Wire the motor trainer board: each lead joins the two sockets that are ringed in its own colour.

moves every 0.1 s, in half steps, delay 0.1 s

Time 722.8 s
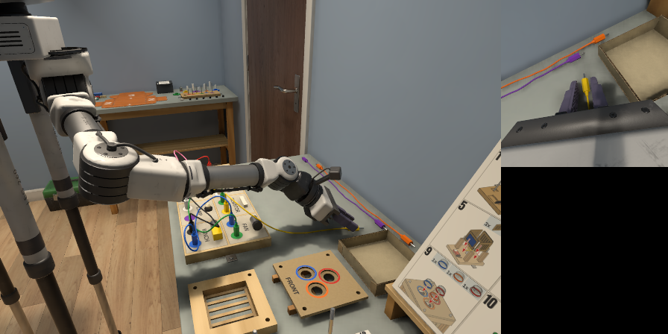C525 R561616412579562500500500400023e438558371

R502512500
R500512500
R500512500
R500500500
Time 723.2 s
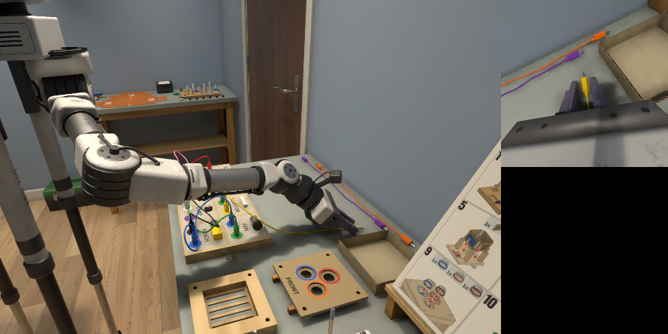C525 R561618412579561500500500400023e438560371

hold
hold
hold
hold
hold
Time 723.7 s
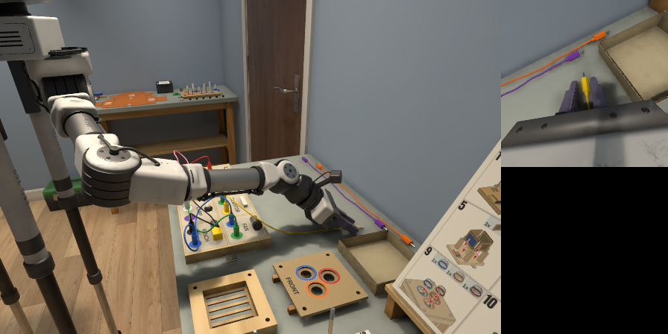C525 R561618412579562500500500400023e438559371

R500500500500500500477
hold
hold
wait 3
R498498500
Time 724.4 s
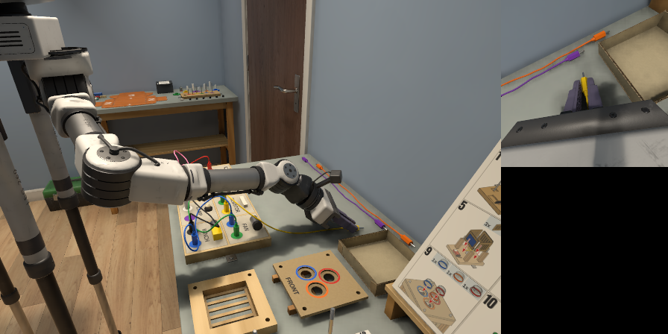C525 R561618412579562500500500400012e438559371

R492490504500500506500
R486478507501498516500
R475470513499496526500
R463466518498494534500
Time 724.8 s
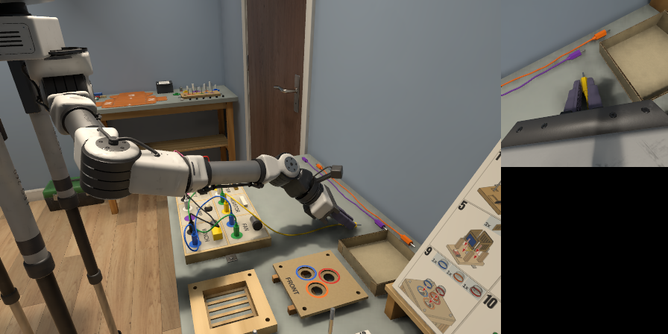C525 R559614413573569501501500400012e440551370

R447460526498492538500
R437452531500492538500
R428448537500492538500e502420504
R420444540498492538500e504428508
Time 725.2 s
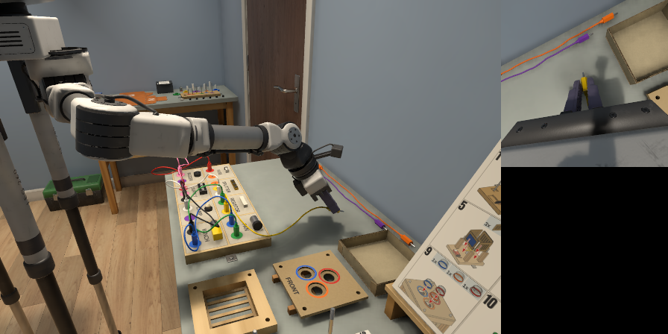C525 R546605419552585504507500400012e441534371

R416440544496494536500
R414440544498494534500
R414442544498494534500
R414442544497494532500
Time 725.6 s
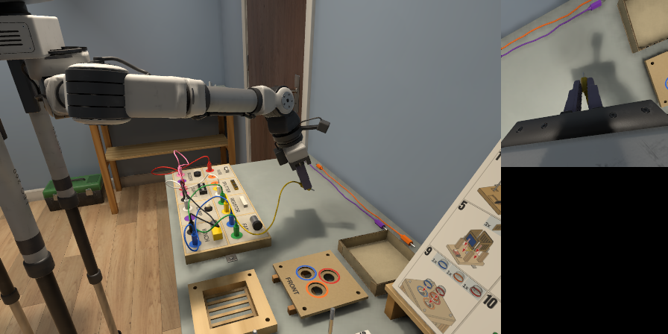C525 R529593428530595503511500401012e441522372

R412444544495494532500
R410446544495494532500
R410450546495494532500
R408454548494494534500
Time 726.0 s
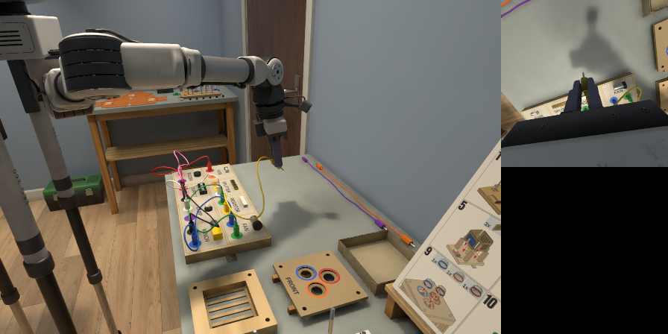C525 R510582438508600501516500401012e441513375

R406460548494494536500
R406466548494494536500
R410478546492492536500
R416492542492492538500
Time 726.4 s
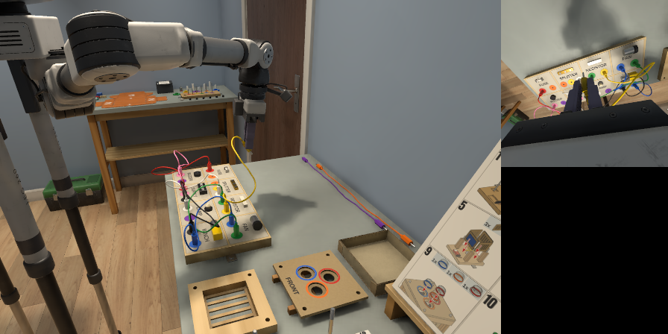C525 R491575448483598496521500402012e444508380

R426510537492492538500
R435526533492494538500
R445542529490494537500
R455558524490494535500
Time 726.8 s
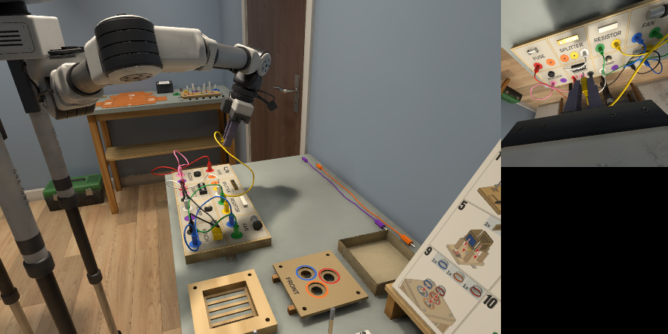C525 R477580455458590489526500403012e453512388

R467578518491494528500
R477590513495496520500
R484586507496498510500
R492572502
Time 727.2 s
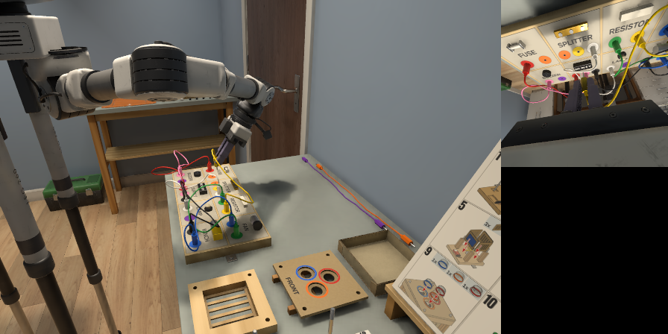C525 R471597458444581483529500404012e460523393

R498552502
R500534500
R500518500
R500508500
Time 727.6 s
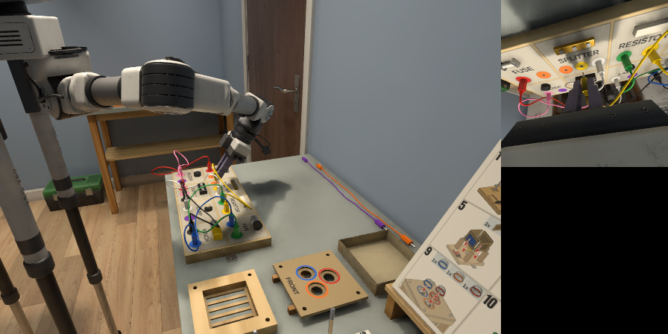C525 R471605458445582483529500404012e462527394

R500502500
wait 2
R500504500
R500508500
R500512500
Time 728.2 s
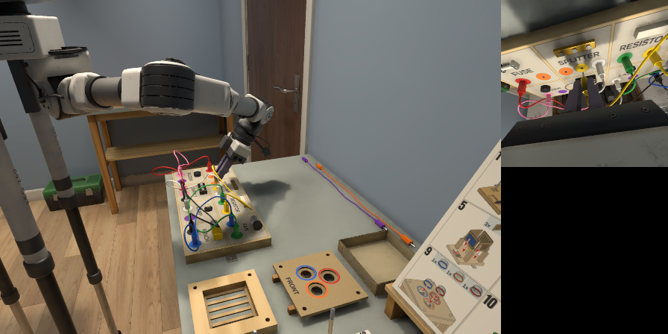C525 R471605458445582483529500404012e462528394

R500512502
R500512502
R500510500
R500510500
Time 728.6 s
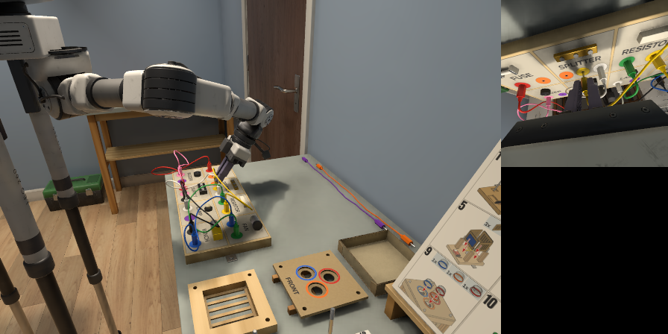C525 R471608458445582483529499404012e462529394

R500512500
R500514500
R500516500
R500516500
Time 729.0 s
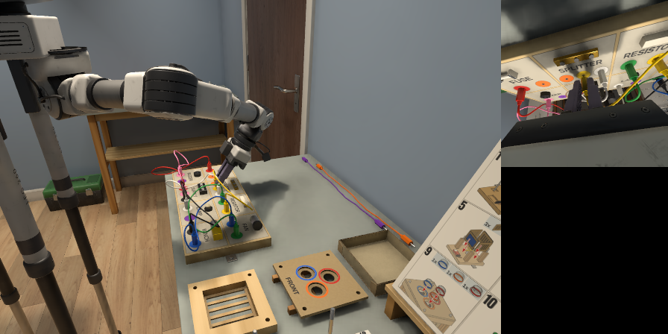C525 R471609458445581483529500404012e463530395

R498520500
R498522500
R498524500
R498524500
